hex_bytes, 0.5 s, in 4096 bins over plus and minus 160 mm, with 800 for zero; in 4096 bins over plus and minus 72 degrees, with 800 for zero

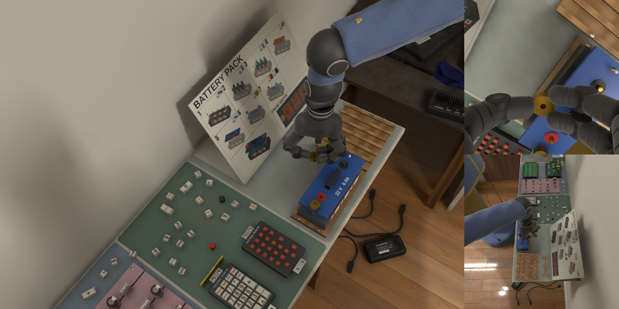R 122 962 610, -2 100 -4, 100 2 -9, 13, tips 0 -19 158, 15 16 161, -15 16 160. Base. Camera 1092, -8 83 55, 100 9 0

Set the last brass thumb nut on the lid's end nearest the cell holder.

952C1972A7E8801605FFF80080380E8008008008007F47F5800800800
